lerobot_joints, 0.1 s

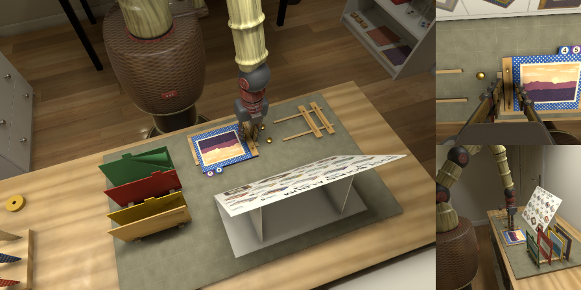R joints -27 41 5 118 0 15 25, 469 227 43, 0 0 -100, 4 -100 0, 31. Torso joints 287. Base. Camera 943 12 831, -51 11 -85, 28 96 -4
{"j1.pos": -27.3, "j2.pos": 41.1, "j3.pos": 5.4, "j4.pos": 118.2, "j5.pos": -0.1, "j6.pos": 14.8, "j7.pos": 25.3, "grip.pos": 23, "t1.pos": 287.2, "forward.pos": 0.0, "left.pos": 0.0, "turn_left.pos": 0.0}

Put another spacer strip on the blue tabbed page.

{"j1.pos": -27.3, "j2.pos": 40.9, "j3.pos": 5.4, "j4.pos": 118.3, "j5.pos": -0.1, "j6.pos": 14.9, "j7.pos": 25.3, "grip.pos": 23, "t1.pos": 287.2, "forward.pos": 0.0, "left.pos": -0.1, "turn_left.pos": 0.0}
